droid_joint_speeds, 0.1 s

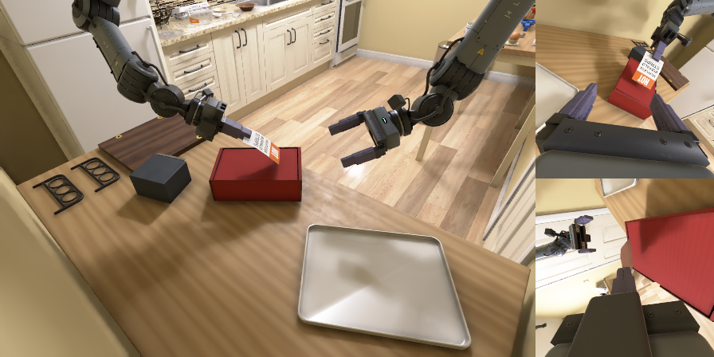R joints 26 38 -75 99 -43 9 102, 234 30 1027, -28 83 -47, 18 -44 -88, 0. L joints -15 77 -64 104 17 36 -136, 209 270 1030, 40 -84 -37, -83 -51 25, 94. Torso joints 773. Base. Camera 809 366 1430, -69 -34 -64, -40 92 -6

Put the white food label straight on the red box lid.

[-0.08, -0.04, -0.05, -0.19, 0.15, 0.06, -0.31, 1.00, 0.00, -0.01, 0.00, 0.00, 0.00, 0.00, -0.01, 0.00, 0.001, 0.000, 0.000, 0.00]
